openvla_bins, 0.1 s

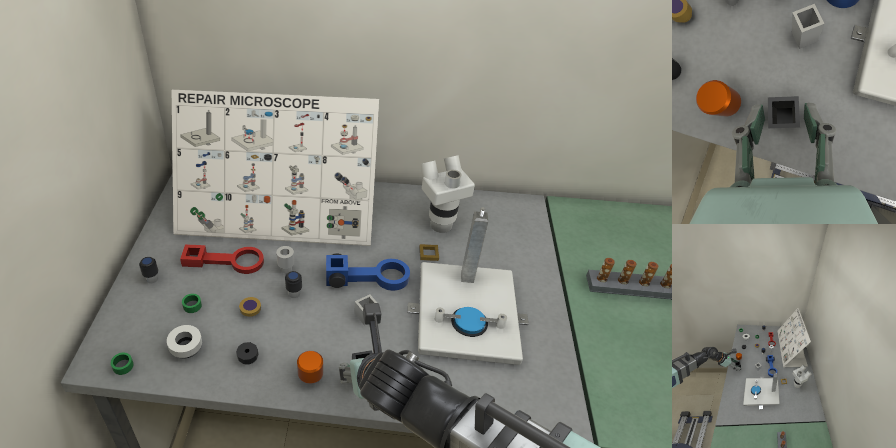R 47 239 1002, -13 14 98, 98 -12 15, 52. Base. Camera 891, 1 -74 -67

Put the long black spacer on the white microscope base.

128 128 128 128 128 128 32 128 128 128
